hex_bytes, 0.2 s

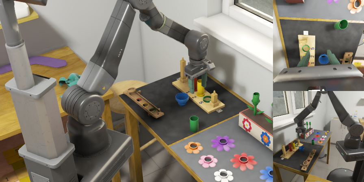R 170 1101 1619, 0 100 0, -80 0 -60, 59. Base. Camera 1966, -5 56 83, 100 9 0

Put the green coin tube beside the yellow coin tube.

96F9B584F800800800774800800800
